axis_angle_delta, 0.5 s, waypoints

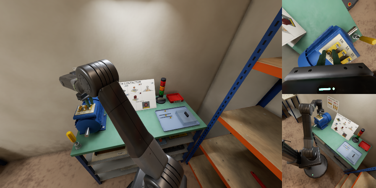R 283 590 244, 0 0 -100, -100 2 0, 21. Base. Camera -89 36 739, 75 31 -59, 38 -93 0

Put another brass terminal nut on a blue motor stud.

position: 1.4 -2.5 2.0; rotation: 0.10 -0.06 0.99 4.3
base: 0.0 0.0 0.0
